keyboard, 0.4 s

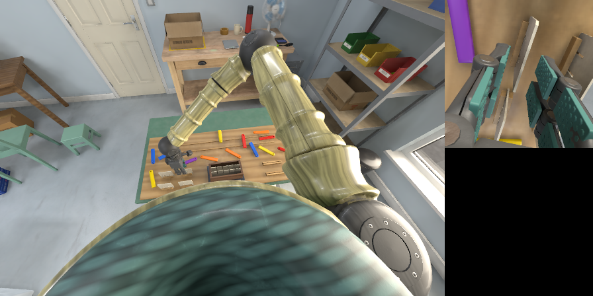R -229 758 358, 0 100 0, 14 0 -99, 30. Base. Head -15 57. Camera 848, 0 83 55, 100 0 0

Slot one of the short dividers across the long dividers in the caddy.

> x30
